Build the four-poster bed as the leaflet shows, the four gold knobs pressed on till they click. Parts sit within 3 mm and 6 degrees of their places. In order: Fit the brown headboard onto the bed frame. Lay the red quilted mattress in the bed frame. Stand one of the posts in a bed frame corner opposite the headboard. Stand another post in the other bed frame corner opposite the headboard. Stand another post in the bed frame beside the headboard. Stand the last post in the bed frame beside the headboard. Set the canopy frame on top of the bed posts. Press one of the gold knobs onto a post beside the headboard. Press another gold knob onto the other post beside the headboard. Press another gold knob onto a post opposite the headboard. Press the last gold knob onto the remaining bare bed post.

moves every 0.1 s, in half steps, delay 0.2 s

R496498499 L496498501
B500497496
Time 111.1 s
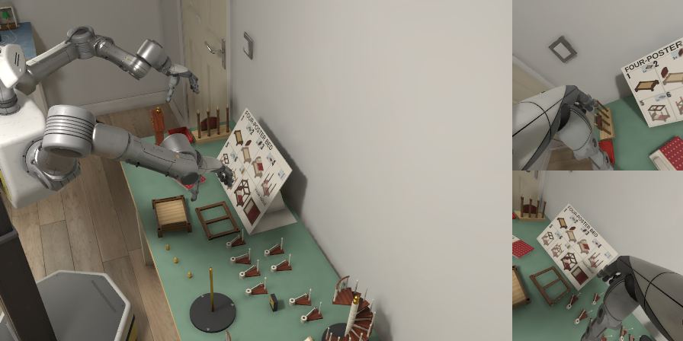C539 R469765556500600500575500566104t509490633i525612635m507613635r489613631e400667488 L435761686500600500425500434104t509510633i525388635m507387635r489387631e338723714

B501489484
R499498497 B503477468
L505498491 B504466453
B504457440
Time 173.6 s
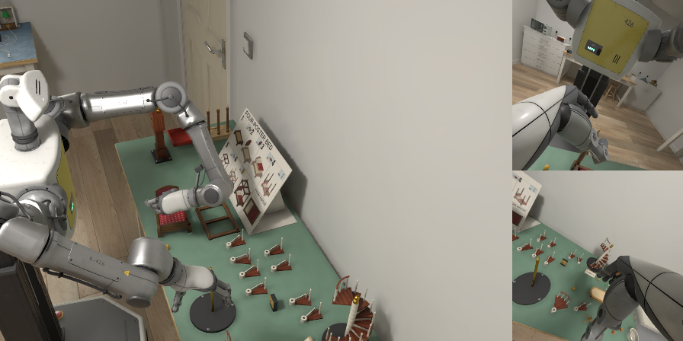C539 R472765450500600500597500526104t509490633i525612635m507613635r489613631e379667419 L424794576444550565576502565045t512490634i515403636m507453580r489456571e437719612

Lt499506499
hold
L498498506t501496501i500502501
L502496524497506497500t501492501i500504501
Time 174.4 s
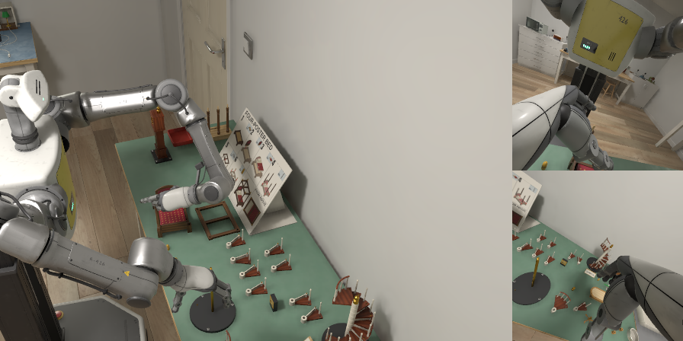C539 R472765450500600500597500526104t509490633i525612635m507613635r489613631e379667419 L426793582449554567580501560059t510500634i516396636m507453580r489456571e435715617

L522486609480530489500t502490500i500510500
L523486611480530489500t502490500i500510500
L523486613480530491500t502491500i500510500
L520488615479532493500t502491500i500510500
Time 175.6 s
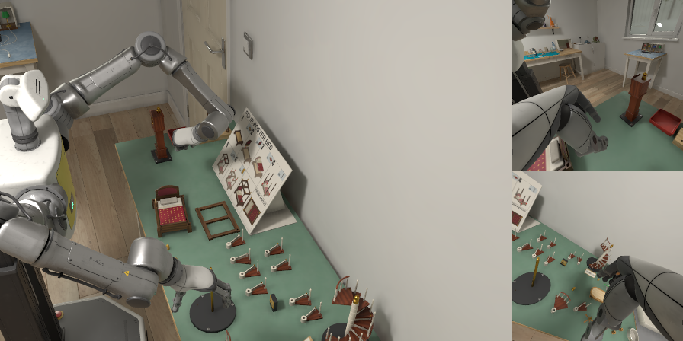C539 R472765450500600500597500526104t509490633i525612635m507613635r489613631e379667419 L442790654501588547600501497010t515470633i517433634m507453579r489457571e409697659

L515502619480532504500t502478494i503522492m500500497r500500497e456504542
L515502619480532504500t499501501i499498500m500500501r500500501e462506536
L516500620480532504500m500500501r500500501e464520538
L516502620479532506500r500500502e466532539
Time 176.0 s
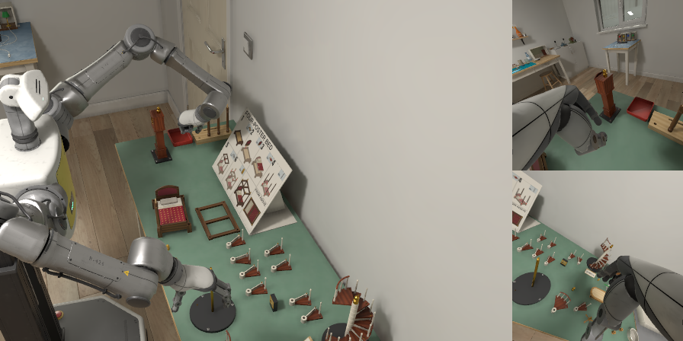C539 R472765451500600500597500526104t509490633i525612635m507613635r489613631e379667419 L445790675507594533598501478000t517458631i519444631m507453578r489457569e399698669

L516504620479532506500t499504501
L518502620481530506500
L519502618482530509500
L519502612484530509500
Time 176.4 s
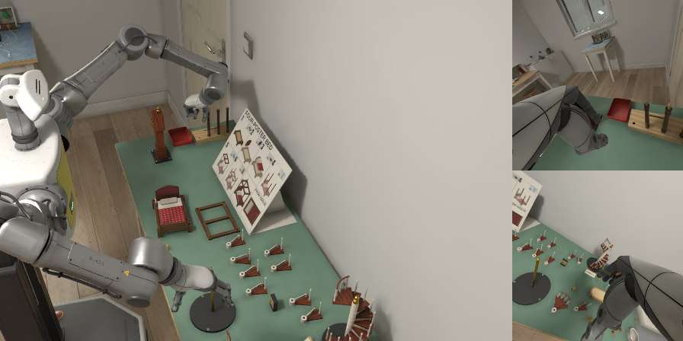C539 R472764451500600500597500526104t509490633i525612635m507613635r489613631e379667419 L450791702507599514589500455012t515470634i516430635m507453580r489457571e393704675

L517502601485528508500
L512502578489522507500
L508502551494514504500
L504500525497508501500
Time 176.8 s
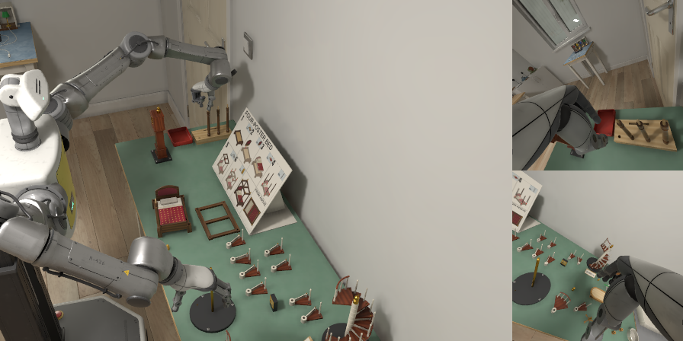C539 R472765451500600500597500526104t509490633i525612635m507613635r489613631e379667419 L453792721502600502580500440012t515470634i516430635m507453580r489457571e397713676

L501498509
hold
hold
hold
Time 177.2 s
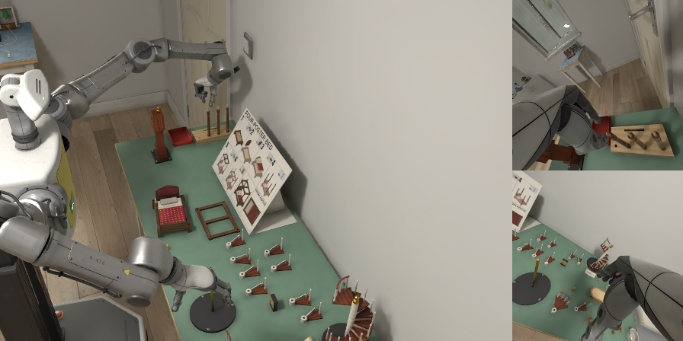C539 R472765451500600500597500526104t509490633i525612635m507613635r489613631e379667419 L454792726500600499577499436012t515470634i516430635m507453580r489457571e398715675

hold
hold
L499498497
hold
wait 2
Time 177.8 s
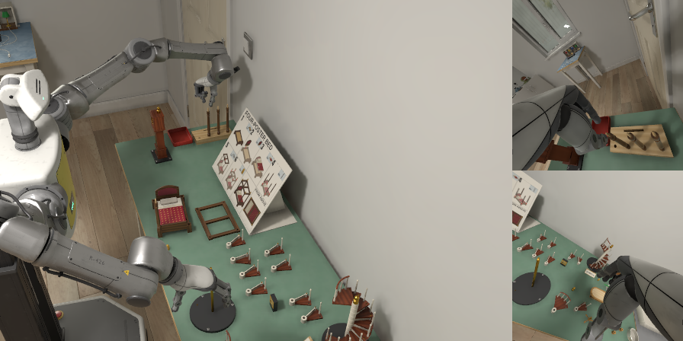C539 R472765451500600500597500526104t509490633i525612635m507613635r489613631e379667419 L454792726500600500577500436012t515470634i516430635m507453580r489457571e398715675

L499516496
L500532494502500501500
L499542496
L499542497
L498536499
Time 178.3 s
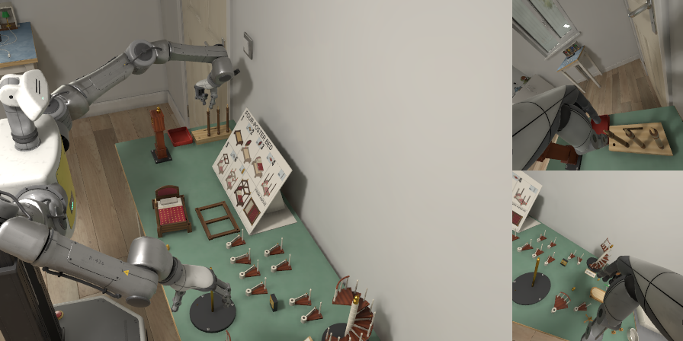C539 R472765451500600500597500526104t509490633i525612635m507613635r489613631e379667419 L454797725500600500577500436012t515470634i516430635m507453580r489457571e400718675

L498524499
L496510499
hold
L498498499
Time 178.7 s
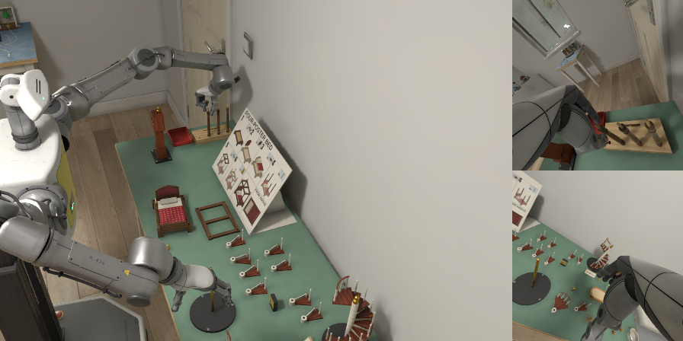C539 R472765451500600500597500526104t509490633i525612635m507613635r489613631e379667419 L454804725500600500577500436012t515470634i516430635m507453580r489457571e400722675

hold
Lt500497500i500501500
Lt501494500i500504500
hold
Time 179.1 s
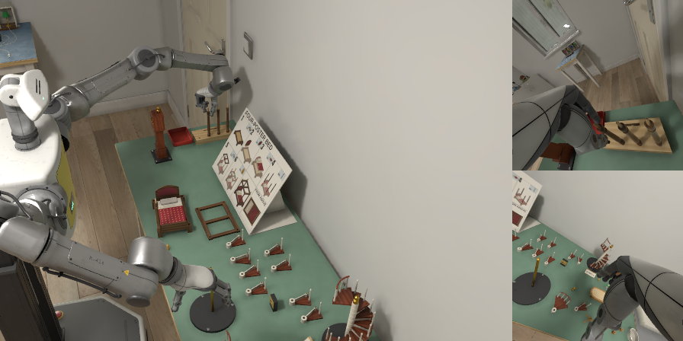C539 R472765451500600500597500526104t509490633i525612635m507613635r489613631e379667419 L454804725500600500577500436011t515469634i516430635m507453580r489457571e401722675

Lt501495500i501504500
Lt501495500i501504500
Li501504500
Lt501496500i500504500
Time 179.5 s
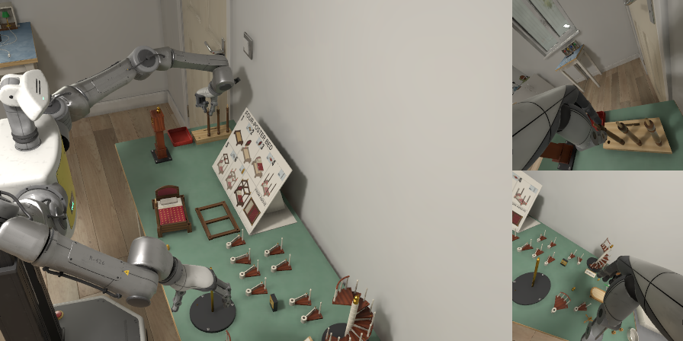C539 R472765451500600500597500526104t509490633i525612635m507613635r489613631e379667419 L454804725500600500577500436002t516462634i517435635m507453580r489457571e400722675

Lt500498499i500502499
L498494499m500500499r500500499
L498480499m500500498r500500498
L496462499i500501500
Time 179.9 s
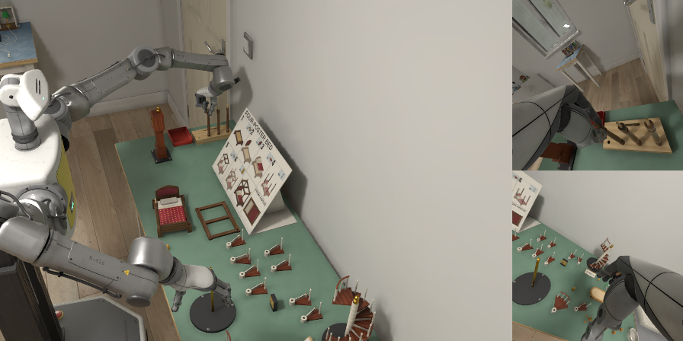C539 R472765451500600500597500526104t509490633i525612635m507613635r489613631e379667419 L454804725500600500577500436001t517461634i517436635m507453580r489457571e400722675

L496444494501502498500m500500498r500499498
L496436486500506500500
L498428468500508500500
L497426446500510500500
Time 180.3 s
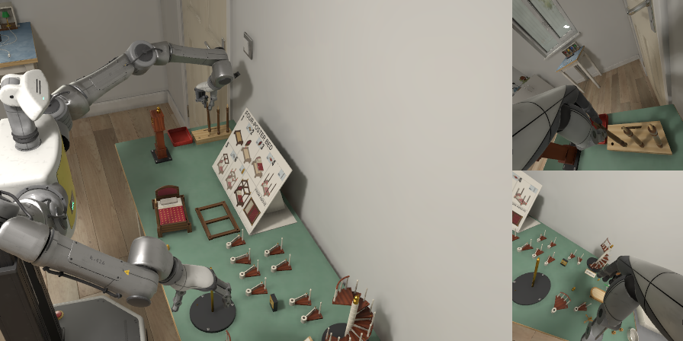C539 R472765451500600500597500526104t509490633i525612635m507613635r489613631e379667419 L454794724500600501576500435001t517461634i517436636m507453578r489456569e398715676

L495432422500514500500e479430495
L494444405499514502500i500502499
L496458395499514502500
L494468392497514501500
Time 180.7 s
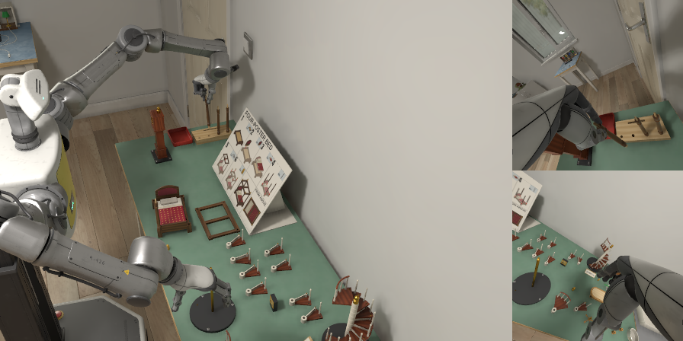C539 R472765451500600500597500526104t509490633i525612635m507613635r489613631e379667419 L454780709501600501570500428001t517461634i517436635m507453577r489456569e392700675

L495476391497514501500t500498500
L496482389497514501500t500498500
L496486387497514501500
L494490386499514502500e519476475
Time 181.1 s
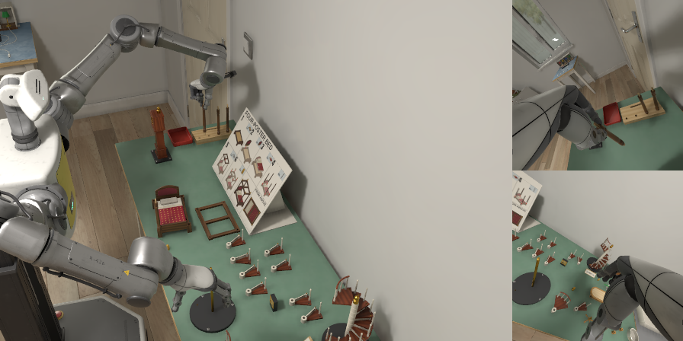C539 R472765451500600500597500526104t509490633i525612635m507613635r489613631e380667419 L453775687501600501562500421001t517461634i517436635m507453577r489456569e389693673

L494492386499514502500e525478470
L496494387497514501500e530482468
L496496387497514501500
L496496389497514501500
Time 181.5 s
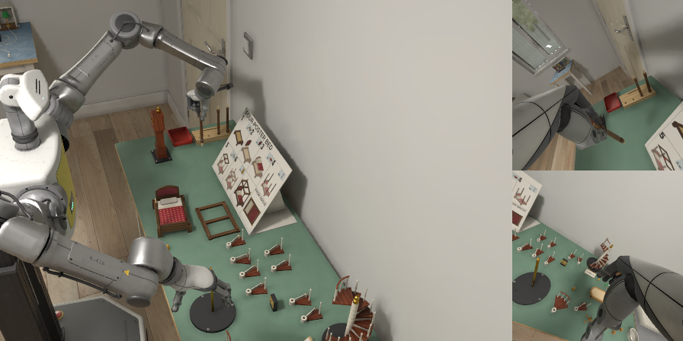C539 R472765451500600500597500526104t509490633i525612635m507613635r489613631e380667419 L453773664501600501553501415001t517461635i517436635m507453577r489456569e393688668

L494500388497514501500
L494502388497512501500
L494504388500514500500e548492447
L494504388500514500500e550492441
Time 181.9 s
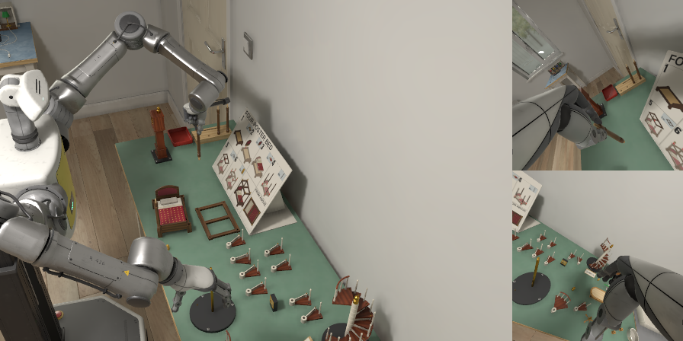C539 R472765450500600500597500526104t509490633i525612635m507613635r489613631e380667419 L452773640500600501545500411001t517461635i517436635m507453577r489456569e401685660

L493508390497514501500e550496439
L493512390497514501500
L492520394497514501500
L491528396498514499500
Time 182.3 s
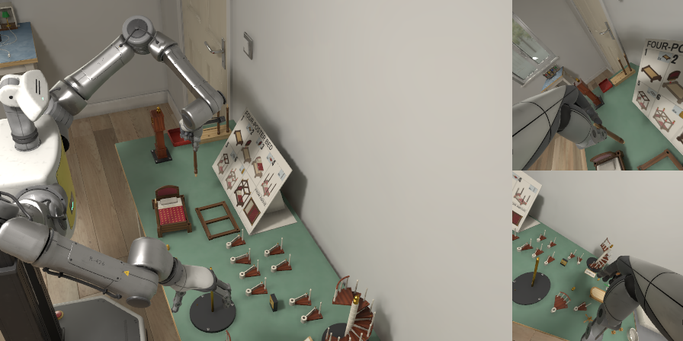C539 R472765450500600500597500526104t509490633i525612635m507613635r489613631e380667419 L451775617500600501535501406001t517461635i517436635m507453577r489456569e411684647

L489540401498514499500
L489552408498514499500
L490560418498514499500t499498499
L490562431498512499500e541538434
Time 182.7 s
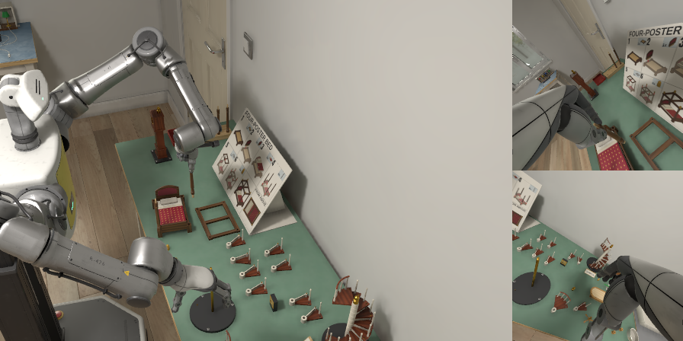C539 R472765450500600500597500526104t509490633i525612635m507613635r489613631e380667419 L450783596500600501526501403001t517461635i517436635m507453577r489456569e422689632

L492552455498508499500
L494536475498506499500
L495518490
L496506499
